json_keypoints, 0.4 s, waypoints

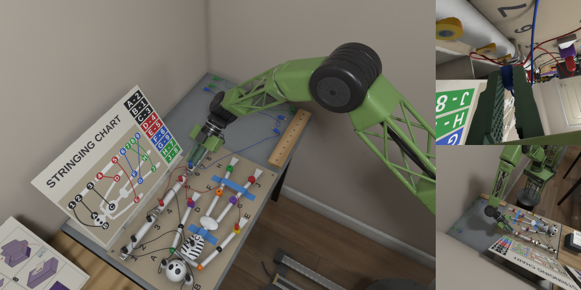R 943 393 54, -15 79 -59, -98 -18 0, 12. Base. Camera 400 695 979, 47 -38 -80, -62 -78 0
{"arm": {"points": [960.8, 297.5, 124.5, 958.9, 395.8, 53.8, 927.2, 389.9, 53.9]}, "base": [0.0, 0.0, 0.000]}

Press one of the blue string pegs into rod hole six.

{"arm": {"points": [960.8, 299.1, 110.2, 952.8, 396.1, 39.3, 933.0, 392.4, 39.4]}, "base": [-0.1, 0.1, 0.000]}
